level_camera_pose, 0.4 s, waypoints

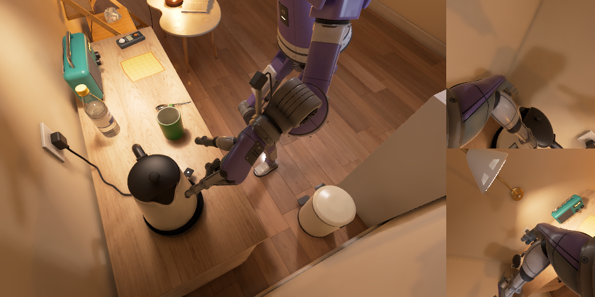R -80 96 658, 17 24 -96, -90 43 -5, 96, tips 15 -12 123, 21 106 124, 4 106 125, -13 107 122. L -60 413 207, -86 50 12, 11 -4 99, 69, tips 15 11 123, 15 -104 124, 6 -43 74, -10 -41 66. Camera 702, -1 86 51, 100 1 0
R480524414517524404410543495096t500500500i500500500m500500500r500500500 L485603302414550512511496599069t500500500i500500500m500500500r500500500

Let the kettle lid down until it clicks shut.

L496596304414550512512496599071t500501500i500498500
